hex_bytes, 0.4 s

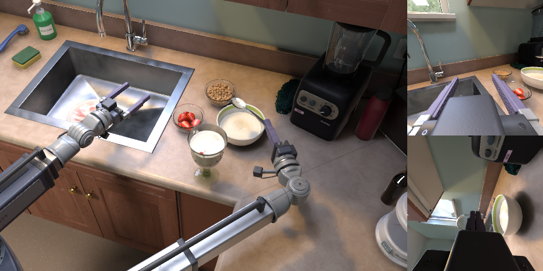R 196 938 805, -24 -1 97, -1 100 1, 1. L -215 952 955, 59 5 81, 81 0 -59, 80. Camera 2013, 0 78 63, 100 -1 0

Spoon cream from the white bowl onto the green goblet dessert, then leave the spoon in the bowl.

821ACE8CB4E980769FFFF7FD7FF805800800800000
